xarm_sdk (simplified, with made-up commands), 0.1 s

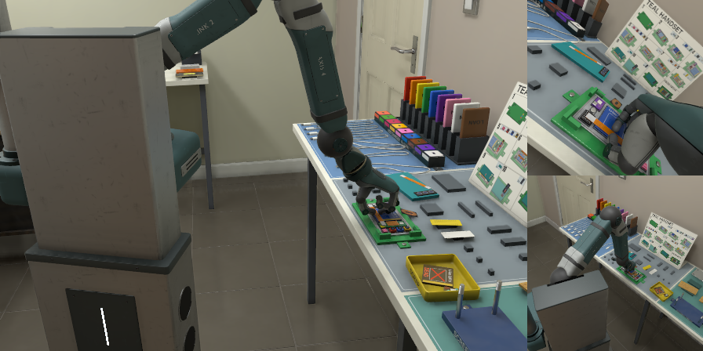R 278 -472 13, 6 2 -100, 30 -95 0, 0, tips 18 35 107, 19 55 108, 7 45 65. Base. Camera -829 -454 573, 90 21 -38, 21 -98 -3
arm.set_servo_cartesian([277.6, -471.6, 13.1, -179.9, -3.8, 17.6])
arm.set_gripper_position(2)
arm.move_thumb(17.8, 34.7, 106.5)
arm.move_index(19.3, 55.3, 108.0)
arm.move_middle(6.7, 44.6, 65.3)
base.move(0.0, 0.0, 0.0)

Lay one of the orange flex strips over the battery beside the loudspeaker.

arm.set_servo_cartesian([277.5, -471.6, 13.1, -179.9, -4.0, 17.7])
arm.set_gripper_position(0)
arm.move_thumb(17.9, 33.7, 106.5)
arm.move_index(19.2, 54.3, 108.0)
arm.move_middle(6.8, 44.6, 65.4)
